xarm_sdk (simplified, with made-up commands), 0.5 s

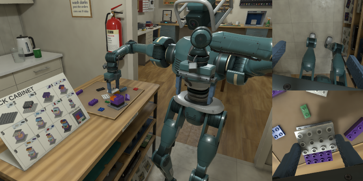R 256 -438 111, 0 -1 -100, -100 -7 0, 63. L 393 140 302, 0 0 -100, 0 -100 0, 110. Base. Camera 989 372 613, -69 -58 -43, -64 77 -1
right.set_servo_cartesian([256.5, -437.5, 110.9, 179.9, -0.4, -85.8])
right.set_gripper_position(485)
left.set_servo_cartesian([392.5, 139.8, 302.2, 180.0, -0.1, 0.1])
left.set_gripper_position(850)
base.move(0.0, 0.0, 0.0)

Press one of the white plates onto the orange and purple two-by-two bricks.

right.set_servo_cartesian([264.0, -419.5, 104.4, 180.2, 0.0, -87.3])
right.set_gripper_position(408)
left.set_servo_cartesian([392.6, 139.7, 302.0, 180.0, 0.0, 0.1])
